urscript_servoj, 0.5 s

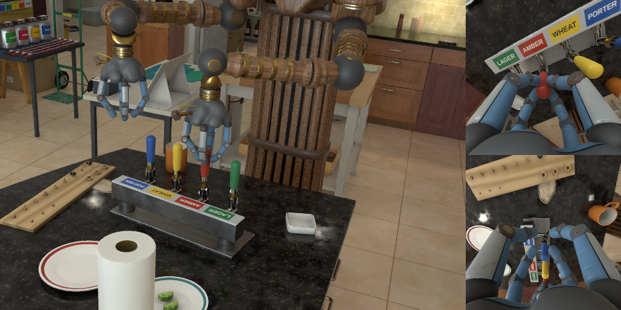R joints 43 91 -84 85 -90 96 92, 778 -277 300, 0 0 -100, -63 77 0, 41, tips 0 -31 179, 30 0 179, 0 30 179, -30 0 179. L joints 18 84 -83 73 82 -95 160, 797 28 234, 0 0 -100, 28 -96 0, 23, tips 0 22 178, 21 1 179, 0 -21 179, -21 0 178. Torso joints 475. Base. Camera 2074 653 860, -85 -36 -40, -42 90 8
servoj([0.7519, 1.5903, -1.4707, 1.4755, -1.5645, 1.6710, 1.6101]) # right
rq_move(201) # right
set_thumb([0.000, -0.031, 0.179]) # right
set_index([0.030, 0.000, 0.179]) # right
set_middle([0.000, 0.030, 0.179]) # right
set_ring([-0.030, 0.000, 0.179]) # right
servoj([0.3159, 1.4674, -1.4470, 1.2746, 1.4354, -1.6548, 2.7997]) # left
rq_move(225) # left
set_thumb([0.000, 0.022, 0.178]) # left
set_index([0.021, 0.001, 0.179]) # left
set_middle([0.000, -0.021, 0.179]) # left
set_ring([-0.021, 0.000, 0.178]) # left
set_torso([0.475])
set_base([0.000, 0.000, 0.0000])

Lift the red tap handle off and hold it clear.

servoj([0.7522, 1.5889, -1.4719, 1.4763, -1.5658, 1.6696, 1.6103]) # right
rq_move(200) # right
set_index([0.031, 0.000, 0.179]) # right
servoj([0.3172, 1.5210, -1.4229, 1.2784, 1.4739, -1.6939, 2.7887]) # left
rq_move(246) # left
set_thumb([-0.001, 0.013, 0.174]) # left
set_index([0.009, 0.000, 0.172]) # left
set_middle([0.000, -0.007, 0.172]) # left
set_ring([-0.011, 0.000, 0.173]) # left
set_torso([0.476])
set_base([0.000, 0.000, 0.0004])
